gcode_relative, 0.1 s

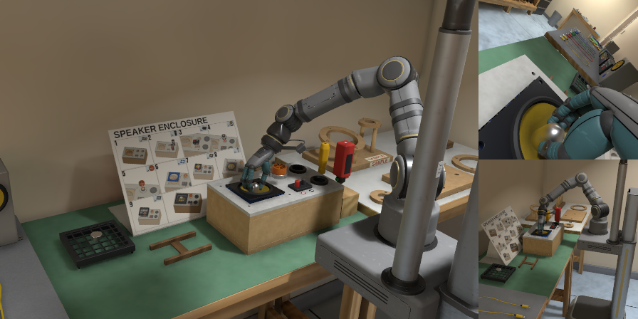R 434 183 133, -4 7 -100, 1 100 7, 18, tips 14 24 104, 20 55 105, 6 54 105. Base. Camera -555 937 729, 76 -53 -38, -56 -83 5

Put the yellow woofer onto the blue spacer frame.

G91 G1 X-0.3 Y0.0 Z-1.3 A-0.7 B-0.6 C0.0 S2.9
